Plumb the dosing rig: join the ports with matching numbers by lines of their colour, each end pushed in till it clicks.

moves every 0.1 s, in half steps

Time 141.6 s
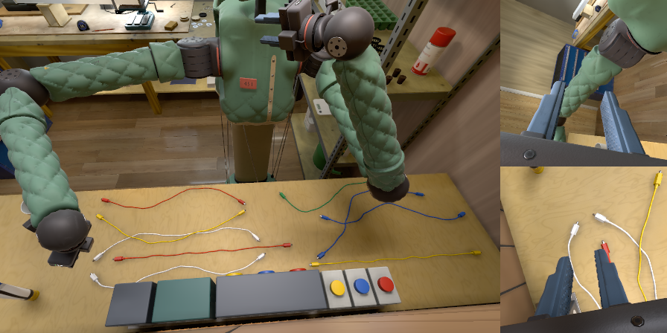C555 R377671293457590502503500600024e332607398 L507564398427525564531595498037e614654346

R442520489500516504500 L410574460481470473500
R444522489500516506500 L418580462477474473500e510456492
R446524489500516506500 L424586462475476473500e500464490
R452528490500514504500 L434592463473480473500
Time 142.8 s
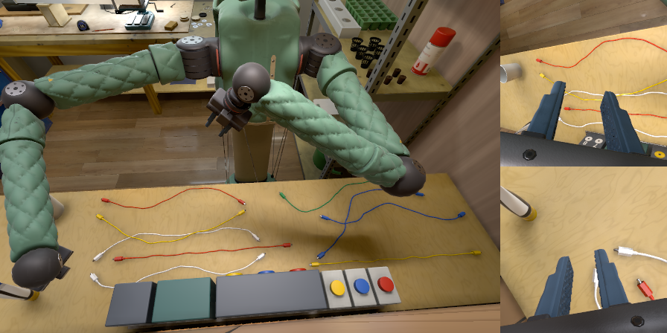C555 R351694287453586518535500594024e334613394 L474628371453587514580549466037e612634341

R500542502502514504500 L508608452478514467500
R502544504500516504500 L512606451482516467500
R506540502500514504500 L514602451484518467500
R508540502502514504500 L519606447486522467500
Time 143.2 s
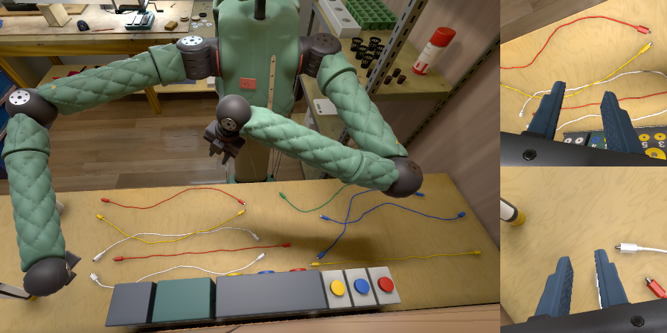C555 R351704286452585523544500590024e336617389 L476651360475597506584525451037e609634340

R510540502502514504500 L523604445487524469500
R510538502502514504500 L527600445491524470500
R514536503502514504500 L529596447495524470500
R514532503502514502500e532516457 L533596445497526470500
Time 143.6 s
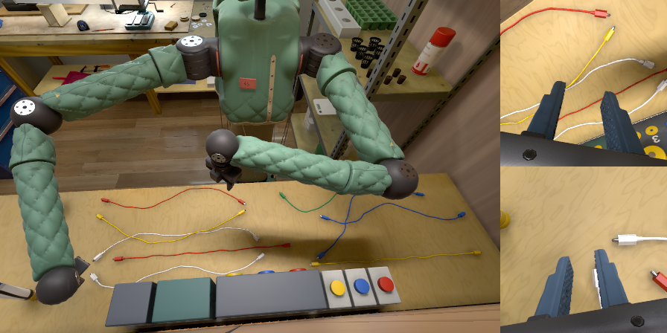C555 R353713286453583530553500585024e340621384 L481672348497600504577505436037e607636340

R512532503502512502500 L533594445499528470500e484488493
R514530499500510502500 L537594442501528472500e482468491
R514530497500508502500 L539592440503528472500e478478491
R514526495 L543588442505528474500e474494493
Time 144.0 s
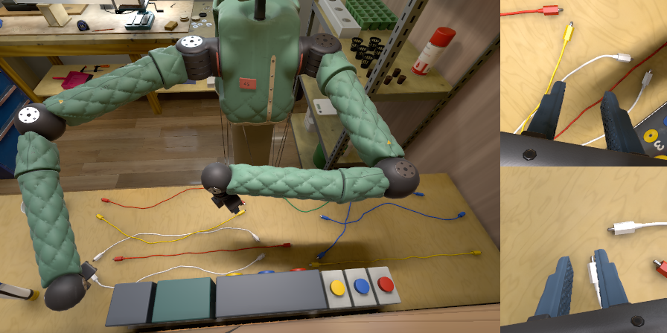C555 R355720285454582533559500581024e343623380 L488692336518598505562492422037e605632339

R514526495500504502500 L545590440507530472500e468480490
R514522497 L547584438509530474500e466478490
R514520497500502500500 L547580440511528477500e460496490
R512522499 L553584438515528477500e466524494
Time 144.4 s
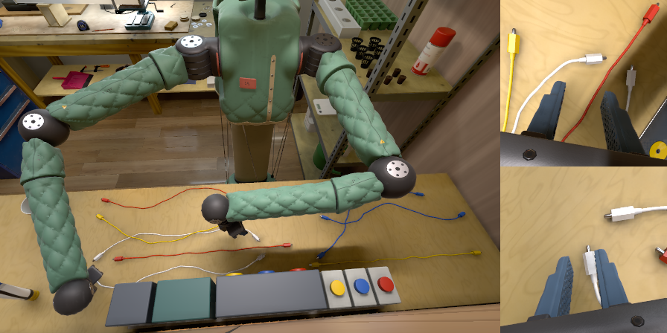C555 R358726284454582535560500580024e346625376 L498710323537593506543489410037e600629337

R510518498 L553576436515528477500e462522494
R508508498 L551566438517528479500e448488490
R508510502 L549562444517526481500e446488489
R504504502 L540546450515522487500e454500492
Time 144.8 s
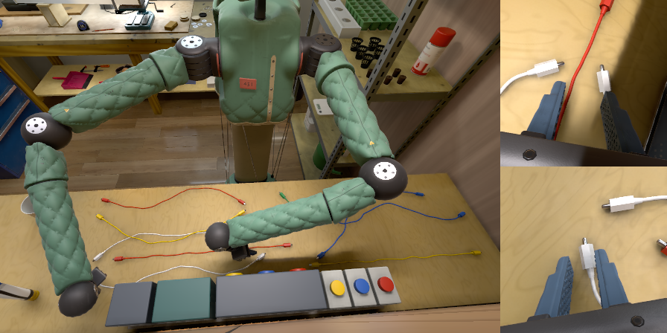C555 R359729283455582534560500580024e348627375 L508724310552585509524496403037e593627336

R502502502 L534538464510516490500e468522496
L523524475506512492500
R504496502 L517514485504508494500
hold
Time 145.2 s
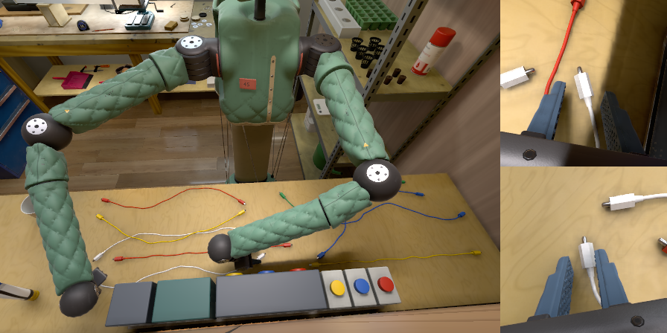C555 R359729283454582534560500580024e348628375 L512729304557582510516500401037e590629336

hold
hold
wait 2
R504492504 L504496504
L504494504
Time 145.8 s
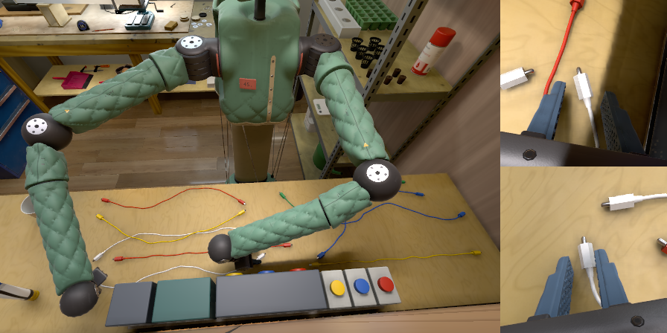C555 R359729283455582534560500580024e348628375 L512729305557582509516500401037e590629336

hold
hold
hold
R502506506 L508508504
R500516508500502502500 L514520505
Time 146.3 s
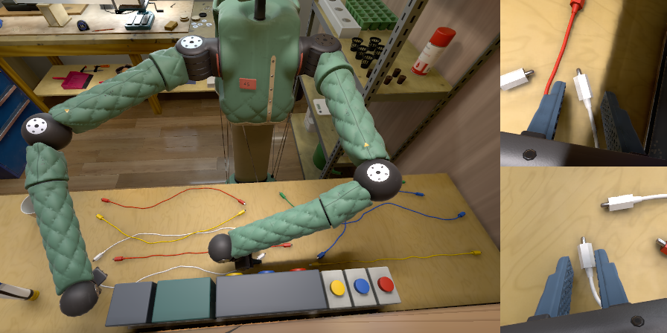C555 R359729284455582534560500580024e348628375 L512729305557582509516500401037e591629336

R498522510 L518526505
R498520508 L514522505
R496514508 L512516505
R498508506 L508510502
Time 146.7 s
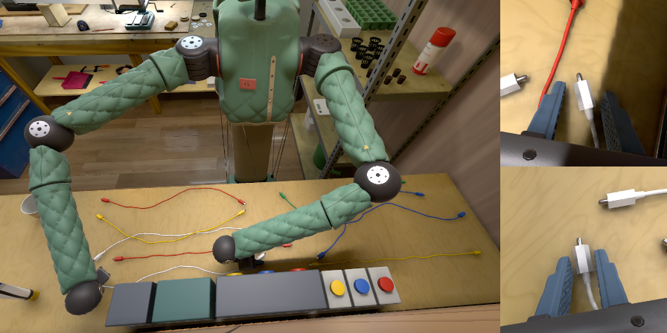C555 R359734285454582535561500579024e348630375 L515735305557582509516500401037e592632336

L508502498
L510502492
L513502489
R502496500500500500476 L515502487500500502463
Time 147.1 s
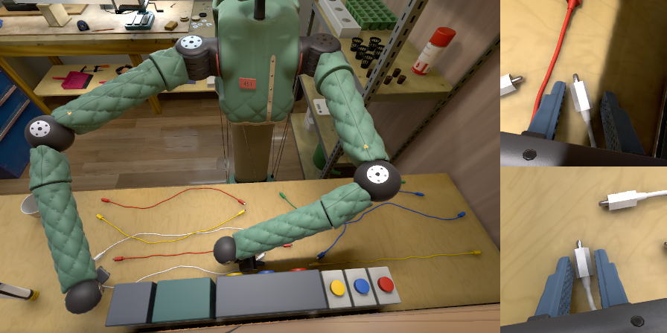C555 R358735285454582535561500579024e348630375 L515735304557582509516500401037e592632336

L512502491
hold
hold
hold
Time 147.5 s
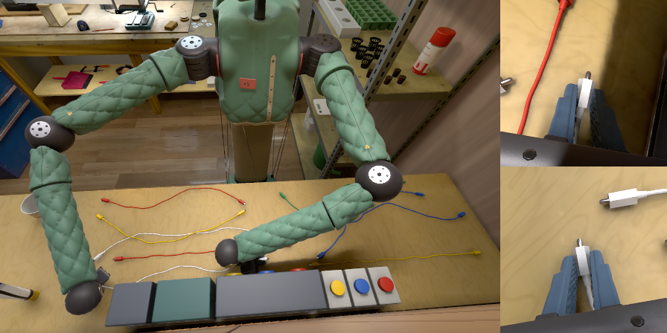C555 R358735285454582535561500579015e348630374 L516735302556582509516500401015e593632336

hold
R502488510500498500500 L504496506
R503480518500496500500 L502488508500502500500
R505466530500492500500 L497472512498506500500
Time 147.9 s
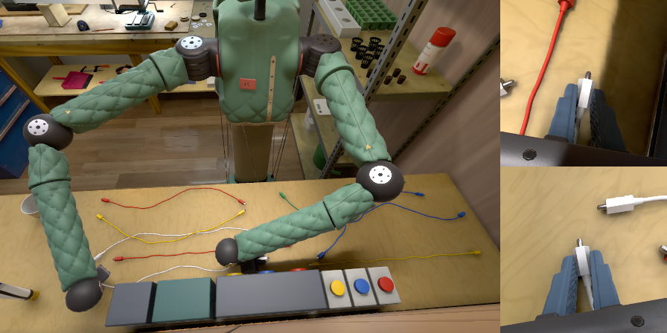C555 R358733287454582534559500581015e347629376 L517734303556582509515500401014e594632336

R506454542498488502500 L491456514498510500500
R511444557498480502500 L483442515498514500500
R517442563496474502500 L475436517498518500500
R524448547496472502500 L469434511496520500500
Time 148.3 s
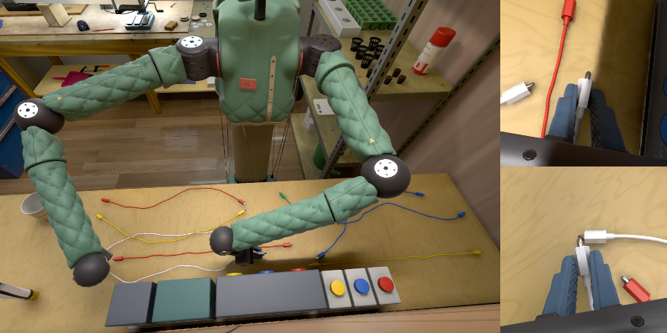C555 R360724296449582526548503587015e338624387 L513724305557582502506499400014e593624336

R529460523496472502500 L466436500496520500500
R538474506498468502500 L462430490496524500500
R542482498496464504500e504492492 L457424488496526500500
R544490496494462504500e509492486 L455426488496528500500
